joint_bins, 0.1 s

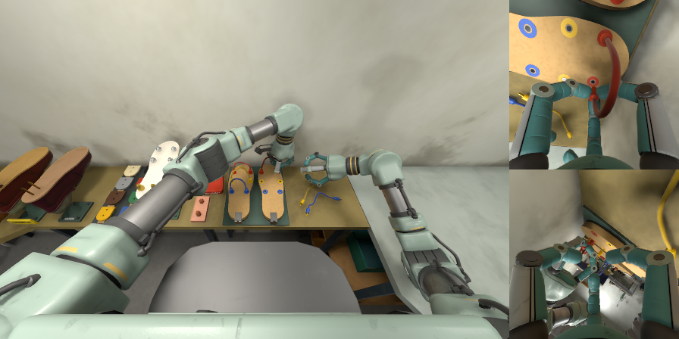R joints 24 36 -10 102 111 -90 -125, 527 -188 93, 34 78 -52, -94 25 -24, 37, tips 0 -27 133, 23 13 132, -23 13 132. L joints 75 -11 -75 49 103 -115 -41, 568 -99 61, 3 3 -100, 72 69 4, 7, tips 0 12 131, 11 -6 132, -9 -5 132. Torso joints 370. Base. Head 0 49. Camera 105 -3 581, 66 0 -75, 0 -100 0

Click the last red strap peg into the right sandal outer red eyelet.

128 128 128 128 128 128 128 66 128 128 128 128 128 128 128 128 128 127 127 128 125 128 129 126 0 128 128 128 128 128 128 128 128 128 128 128 128 128 128 128
